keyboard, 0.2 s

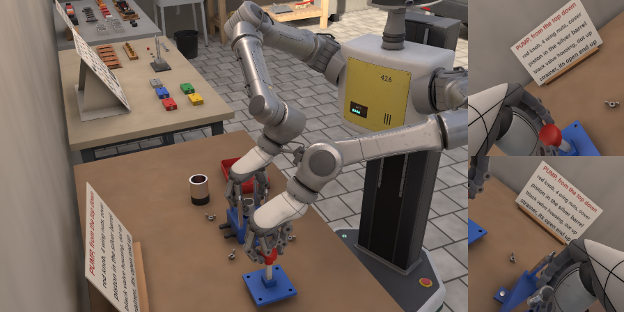R 4 692 942, 0 100 1, -95 0 -33, 21, tips 15 29 134, 25 61 135, 6 71 135, -11 62 132. L 40 664 732, 0 100 0, 94 0 34, 28, tips 15 -27 134, 26 -72 135, 7 -71 135, -11 -47 60. Camera 785, -2 51 86, 100 5 0

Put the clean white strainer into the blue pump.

R> f11 x15 ring 0 0 -1 L> x15
